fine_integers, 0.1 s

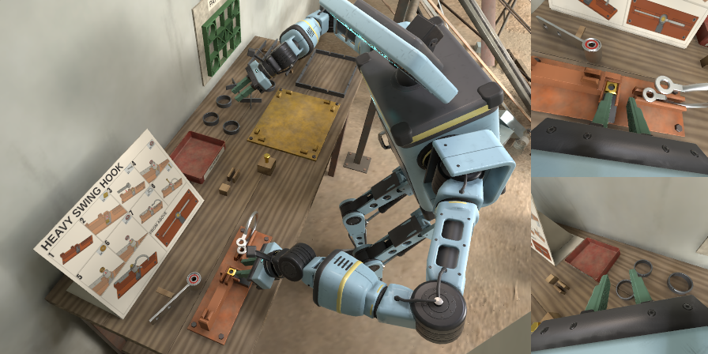R 550 -327 160, 80 14 -58, 18 -98 0, 35. L 593 284 43, 61 -35 -71, -50 -86 0, 27. Base. Camera 604 755 1001, -9 -63 -77, -99 14 1
55042,-32657,15999,-27100,-2417,-13991,3470,59280,28435,4297,26442,-7121,10819,2670,0,0,0

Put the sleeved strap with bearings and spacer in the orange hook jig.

55035,-32655,15994,-27102,-2416,-13989,3470,59096,28565,4797,26410,-7150,10825,2670,0,5,2
